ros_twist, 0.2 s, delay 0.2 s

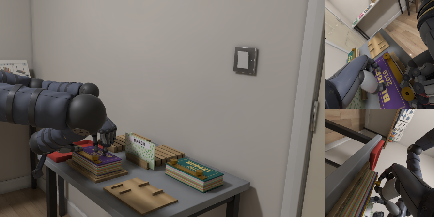R 447 3 71, 92 20 -34, -22 98 0, 6, tips 15 35 122, 15 66 124, 6 45 63, -10 42 56, -22 42 51. L 511 -52 69, 0 0 -100, -18 98 0, 23, tips 15 -20 124, 15 -74 125, 6 -44 74, -10 -40 66, -21 -39 60. Base. Camera 104 -1150 482, 50 84 -21, 86 -51 4

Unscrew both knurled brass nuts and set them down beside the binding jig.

right_twist: {linear: {x: 0.000, y: 0.000, z: 0.000}, angular: {x: 0.00, y: 0.00, z: 0.00}}
right_gripper: {position: 0.011}
right_thumb: {thumb_x: 0.003, thumb_y: -0.014, thumb_z: 0.000}
right_index: {index_x: 0.000, index_y: 0.016, index_z: 0.001}
right_middle: {middle_x: 0.000, middle_y: 0.000, middle_z: 0.000}
right_ring: {ring_x: 0.000, ring_y: 0.000, ring_z: 0.000}
right_little: {little_x: 0.000, little_y: 0.000, little_z: 0.000}
left_twist: {linear: {x: 0.000, y: 0.000, z: 0.000}, angular: {x: 0.00, y: 0.00, z: 0.00}}
left_gripper: {position: 0.023}
left_thumb: {thumb_x: 0.000, thumb_y: 0.000, thumb_z: 0.000}
left_index: {index_x: 0.000, index_y: 0.000, index_z: 0.000}
left_middle: {middle_x: 0.000, middle_y: 0.000, middle_z: 0.000}
left_ring: {ring_x: 0.000, ring_y: 0.000, ring_z: 0.000}
left_little: {little_x: 0.000, little_y: 0.000, little_z: 0.000}
cmd_vel: {linear: {x: 0.000, y: 0.000}, angular: {z: 0.00}}
